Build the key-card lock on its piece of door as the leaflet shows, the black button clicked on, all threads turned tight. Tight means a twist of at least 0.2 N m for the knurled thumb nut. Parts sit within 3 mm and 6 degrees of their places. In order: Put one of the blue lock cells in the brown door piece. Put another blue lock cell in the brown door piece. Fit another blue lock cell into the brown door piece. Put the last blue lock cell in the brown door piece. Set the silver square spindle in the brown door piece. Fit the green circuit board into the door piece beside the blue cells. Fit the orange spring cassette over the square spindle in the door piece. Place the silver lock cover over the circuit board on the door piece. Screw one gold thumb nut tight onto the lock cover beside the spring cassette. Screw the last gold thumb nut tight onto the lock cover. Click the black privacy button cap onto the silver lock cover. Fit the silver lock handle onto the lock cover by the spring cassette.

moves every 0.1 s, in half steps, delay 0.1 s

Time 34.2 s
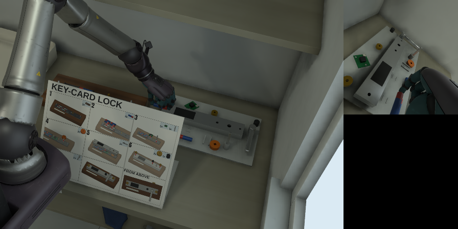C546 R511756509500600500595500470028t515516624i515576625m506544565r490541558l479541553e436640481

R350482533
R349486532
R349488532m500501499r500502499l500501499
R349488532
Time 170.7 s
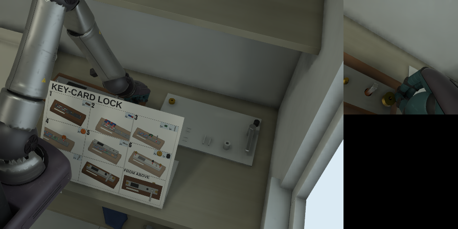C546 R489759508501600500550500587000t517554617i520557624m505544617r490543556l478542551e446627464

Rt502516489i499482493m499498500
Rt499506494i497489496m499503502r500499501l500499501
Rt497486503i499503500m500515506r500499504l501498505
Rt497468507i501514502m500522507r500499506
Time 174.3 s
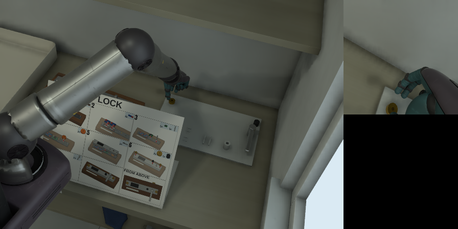C546 R524768535500600500542500591033t515523624i524570626m506571626r491540566l479539560e491654450

hold
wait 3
R498498499
R496498500
hold
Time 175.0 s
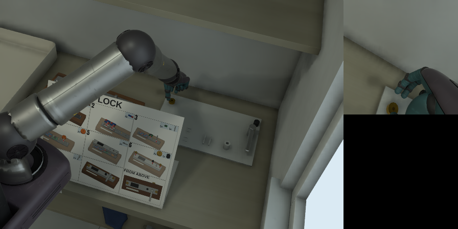C546 R524768535500600500541500591033t515523624i524571626m506571626r491540566l479539560e492654450

hold
hold
hold
R503502495t500501500i500498500m500499500
R509506491t501505499i499496499m500496499r500500498l500500499
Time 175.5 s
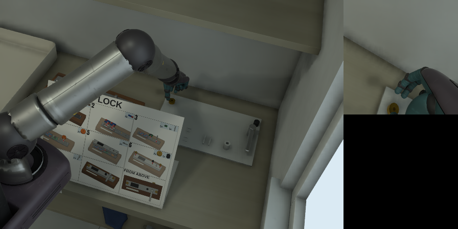C546 R523768535500600500541500591033t515523624i524570626m506571626r491540566l479539560e492654450

R510516490t500502500i500498500m500498500r499500500
R509526491t500500501i500501500m501500500l500499500
R504532493m500502500r500500501l500500501
R500532496498500499500m500501500
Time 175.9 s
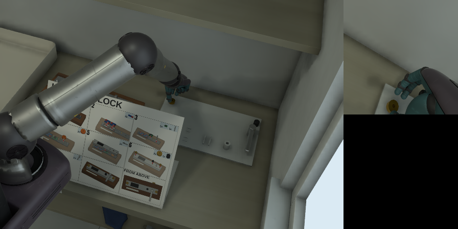C546 R525771534499600500541500591029t515525624i524569625m506569625r490540566l479539559e493656449

R499524497
R498518499
hold
hold
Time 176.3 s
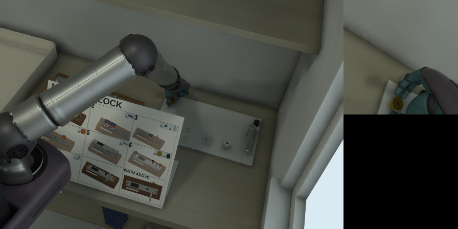C546 R525775533500600500541500591030t515524625i524570625m506570625r490540566l479539560e493658451

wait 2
Rt500507500i500495500m500495500
hold
Rt500507499i500495500m500495500
Rt500506499i500495500m500495500
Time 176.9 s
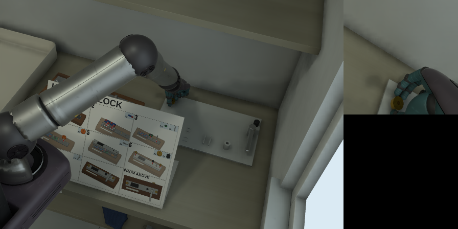C546 R525775533500600500541500591022t515529625i524566625m506566625r490540566l479539560e493659452

Rt500501500i500499500m500495500
Rt500503499i499498499m500499499
Rt501510497i499496498m500497498r500500498l500500498
Rt502517495i499493498m500495497r500500497l501500497
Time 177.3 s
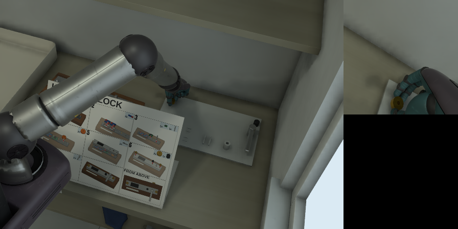C546 R525775533500600500541500591019t515530625i524564626m506563626r490540566l479539560e493659452

R498486499t501513496i499494498m500495498r500500497
R498462499r500500497l501501497
R482438499500496500500i499493498r500500497
R451422498500488500500m500494498r500500497l500500498
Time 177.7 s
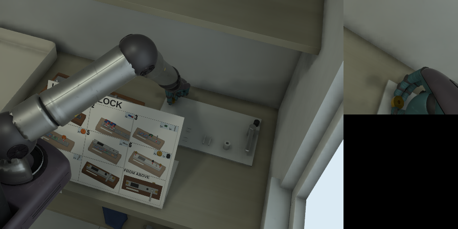C546 R525774533500600500541500591017t515532624i524564625m506563625r490540563l479539557e493658451

R414424499500480500500r500500497l500500498
R384438501500474500500t501512496l500500498
R365454502500470500500t501513496r500501497l500501498
R354466501500468500500l500501498
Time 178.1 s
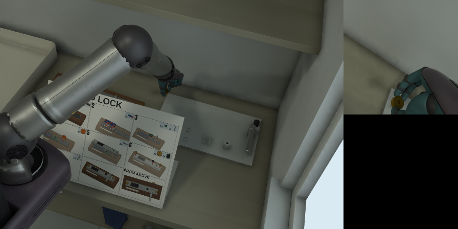C546 R516763533500600500534500594016t515532624i524564625m506563625r491540559l479540554e489648448

R352470500500466500500i498492498l500501498
R352470500501466503500t501514496m499493497r499501499
R352472500501466503500l500501499
R352472500499466502500i499492498r499501499
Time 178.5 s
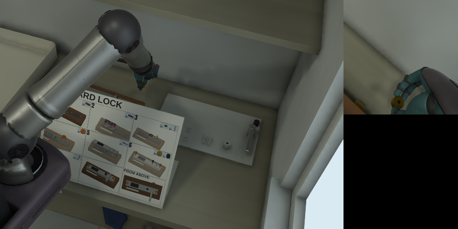C546 R493758534500600500517500599016t515532624i524564625m506563625r490541557l478541552e482640449

R352472500500466500500r500501499
R352472500500466500500t501515495r500502499
R352472500500466500500
R353474498500466500500t501516495i499492498
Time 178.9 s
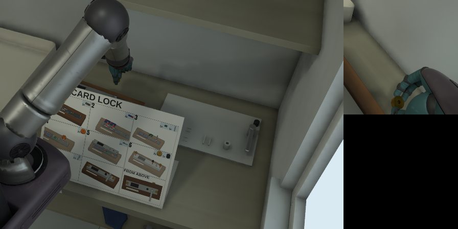C546 R470754534500600500499500600016t515532624i524564625m505563625r490542556l478542551e475634450

R353472498500466500500
R352472500500468500500
R352472500499468502500
R352474500499468502500
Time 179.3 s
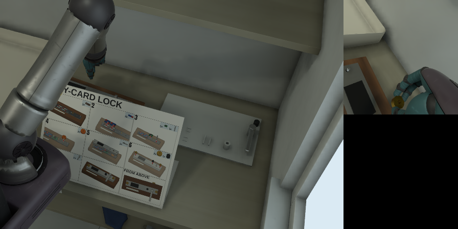C546 R448750535500600500481500598016t515533624i524564625m505563625r490543556l478542551e467629453

R365486498499468502500
R383502498500472500500
R417520498500480500500
R451532498
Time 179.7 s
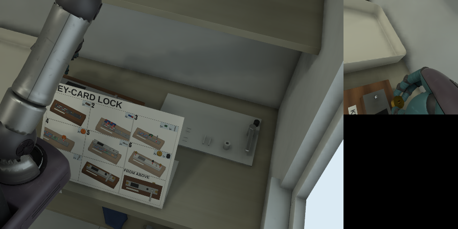C546 R426747535500600499465501594016t515533624i524564625m505563625r490543556l478542551e460628457

R479530498
R493520496i498491497
R499508497502500501500
hold
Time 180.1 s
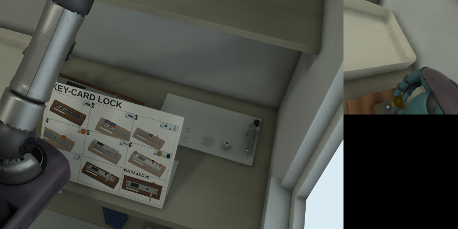C546 R420752535500600499460501592016t515533624i524564625m505563625r490543556l478542551e455629463

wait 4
R502498496
hold
hold
R502500496
R502502496
R502506496
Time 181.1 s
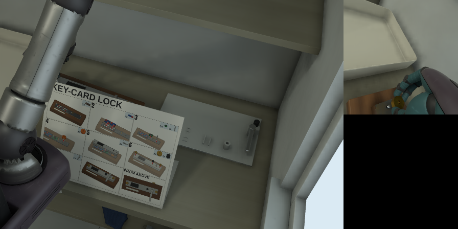C546 R420752535500600500460500592016t515533624i524563625m505563625r490543556l478542551e455629463

R500508496501500503500
R500510496
R501512494500500504500
R501512494
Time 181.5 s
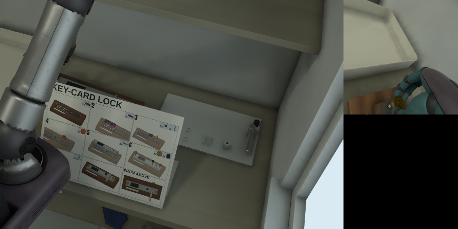C546 R420753535499600500460500592016t515533624i524563625m505563625r490543556l478542551e456630463

R503514495500500504500
R500512496
R502512496
R500512496502500501500
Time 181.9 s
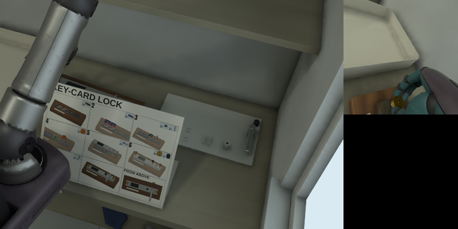C546 R420756534497600500460499592016t515533624i524563625m505563625r490543556l478542551e458632464

R500514496
R500512496
R501512498
R502510496
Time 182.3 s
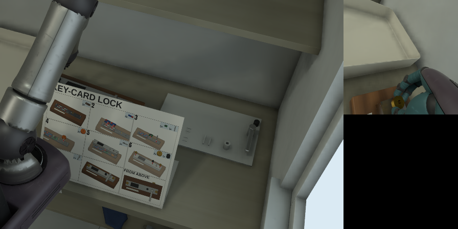C546 R420758534497600501460498592015t515533624i524563625m505563625r490543556l478542551e457633466

hold
R501498498
R500498496
hold
hold
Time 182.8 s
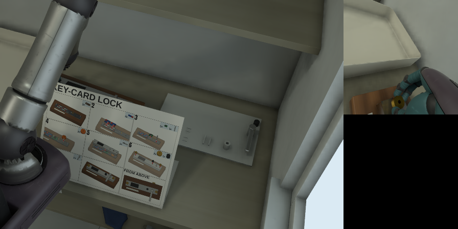C546 R420758534497600501460498592015t514533624i524563625m505563625r490543556l478542551e457633467

hold
hold
R498502495499522502500
R498502495499546502500
R498500495500566500500
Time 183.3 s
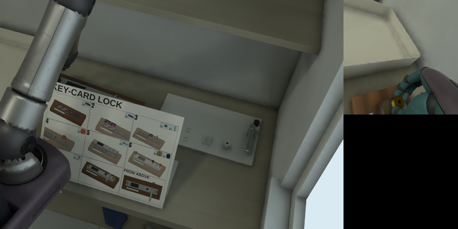C546 R420759534496600500464498593015t514533624i524564625m505564625r490543556l478542551e455633467

R499500497501576498500t504514496i498490497m501491497
R501498498499578497500
R502500496499580497500
R502500496501580498500
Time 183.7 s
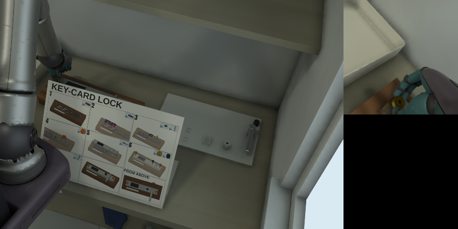C546 R420759534497600501502499600016t514533624i524563625m506564625r490543556l478542551e427627470

R500500496501580498500
R500500496501580498500
R500500496501576498500
R499498497501556498500m500493498
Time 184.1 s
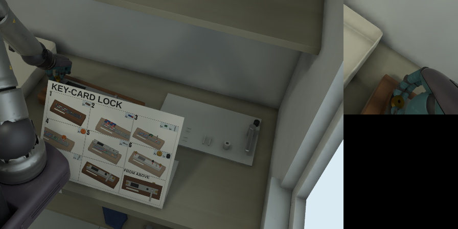C546 R420759534498600502543499590016t516533624i524564625m507563625r490543556l478542551e397630467

hold
R499498497
hold
hold
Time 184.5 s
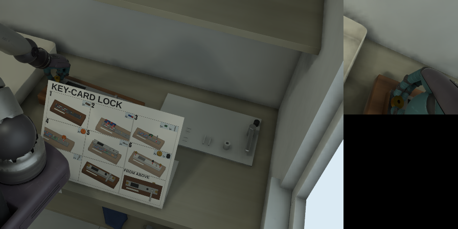C546 R420758534499600503559498581016t516533624i524564625m507563625r490543556l478542551e377638462

hold
Rt500511497i498492498m500495498
Rt500504499i499497499m500498499
Rt500499500i500501500m500501500
Rt500497500i500503500m500503500
Rt500495500i500505500m500505500
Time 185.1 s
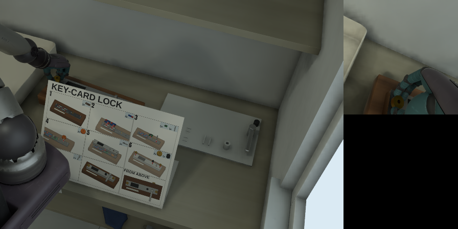C546 R420758534499600503559498581018t516532624i524565626m507564625r490543556l478542551e376639462

Rt500492500i499506500m500506500r500498504l501498503
Rt500494500r500499503l500499503
Ri500501500m500501500r500498507l501498505
R501498498500498500500i500499500r500500504l500499503
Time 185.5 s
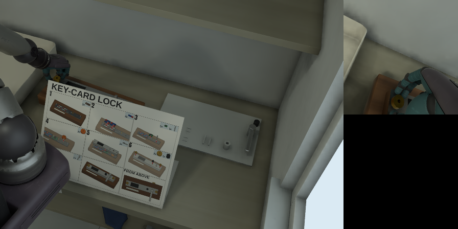C546 R420759534499600503559498581031t516525624i524571626m507570625r490542559l478541553e376639462

R503500499500488500500i500498500r500500504
R503502499498474499500r500500502l500500502
R504502500496460498500t499500500r500500502
R503500504496456498500r500500502
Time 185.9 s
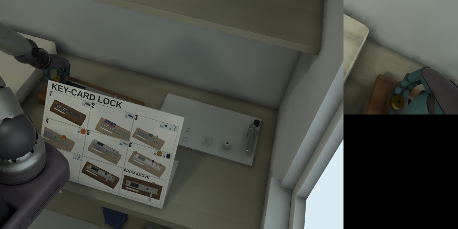C546 R420759534499600502555499583031t516524624i524570626m507570625r490541564l478540557e380637463

R504498509496464498500l500500502
R503498515r500499501
R496498520r500499501l501500501
R488498523
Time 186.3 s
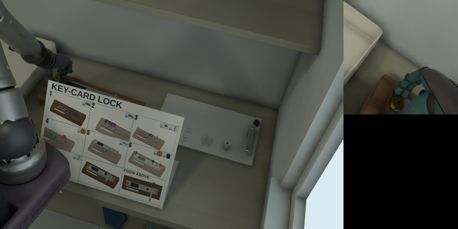C546 R421759535500600500538500593031t515524624i524570626m507570625r490541566l478540559e395632467

R488498527t501501500
R493498530t501503500
R504498534
R514498533t501507499
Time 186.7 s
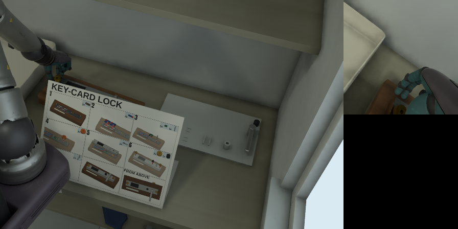C546 R419759539500600499536500593036t514518625i524570626m507570625r490540566l479540559e394633468

R529498527t500509499
R538498514t498510498
R543498496t496508499
R541498479t494505499
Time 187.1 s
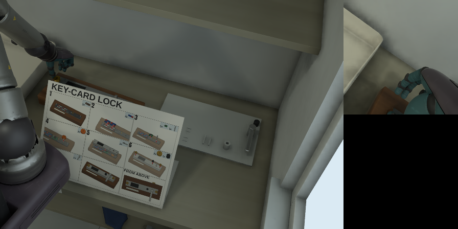C546 R421759544500600500536500593031t520524624i524570626m507570625r490540566l479540559e396635471

R525500466t493500500
R508500459t494497500
R494500460t495494501
R482500465t498493501
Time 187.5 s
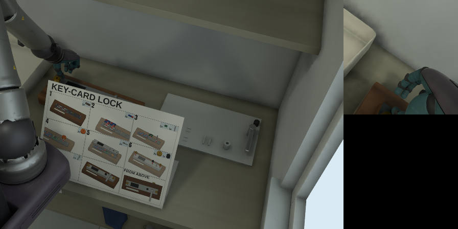C546 R426759541500600500537500593024t514531623i524570626m507570625r490540566l479540559e401632471

R475500475t501492501
R470500488t503492502
R468500501t504493502
R469498511t506495501
